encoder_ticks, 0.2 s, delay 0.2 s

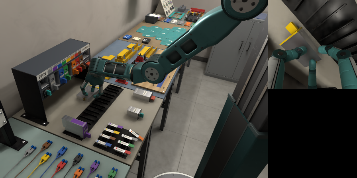R joints 27 31 52 -45 -59 -90, 534 -311 38, 24 -14 -96, 12 99 -12, 32, tips 0 -23 152, 21 12 153, -22 13 153. Torso joints 811. Base. Camera 395 551 684, -8 -81 -58, -100 4 7
2355,2396,2641,1530,1373,1026,32,0,-23,152,21,12,153,-22,13,153,811,0,0,2048

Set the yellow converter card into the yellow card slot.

2349,2405,2621,1536,1341,1029,31,0,-22,152,22,12,153,-22,13,153,811,0,0,2048
